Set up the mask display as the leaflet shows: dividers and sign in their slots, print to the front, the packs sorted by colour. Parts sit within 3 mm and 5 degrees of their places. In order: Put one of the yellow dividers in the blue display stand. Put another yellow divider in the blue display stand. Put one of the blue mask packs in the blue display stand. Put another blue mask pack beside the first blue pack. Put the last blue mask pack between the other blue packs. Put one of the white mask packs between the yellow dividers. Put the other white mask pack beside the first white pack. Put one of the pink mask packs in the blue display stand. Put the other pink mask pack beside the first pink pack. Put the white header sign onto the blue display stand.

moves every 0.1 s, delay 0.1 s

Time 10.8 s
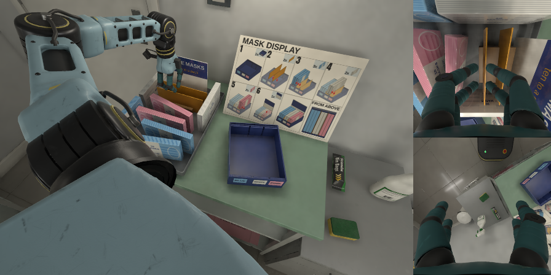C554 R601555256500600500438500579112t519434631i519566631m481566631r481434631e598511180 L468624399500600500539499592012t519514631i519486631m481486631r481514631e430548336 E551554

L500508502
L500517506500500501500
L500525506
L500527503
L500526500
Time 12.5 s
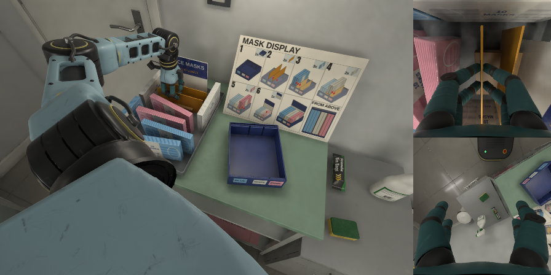C554 R601555256500600500438500579112t519434631i519566631m481566631r481434631e598511180 L468637401500600500539500592000t519507632i519492632m481492632r481508632e433559337 E551554

Lt500474483i500536472m500536472r500464472
Lt500473481i500538468m500538468r500462468
Lt500474482i500537469m500537469r500463469
hold
hold
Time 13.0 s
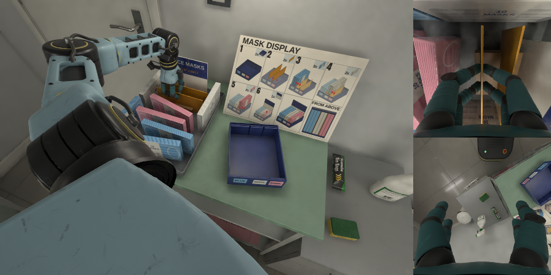C554 R601555256500600500438500579112t519434631i519566631m481566631r481434631e598511180 L468637401500600500539500592000t519505630i519493630m481494630r481506630e433559337 E551554

L500480498
L500460498
L499441498
L499432498
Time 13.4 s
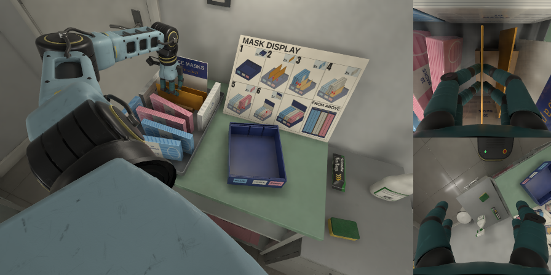C554 R601555256500600500438500579112t519434631i519566631m481566631r481434631e598511180 L468628401500600500539500592000t519505630i519493630m481494630r481506630e431553336 E551554

L499427498
L502427497
L513435489499505500500
L526446479499510500500
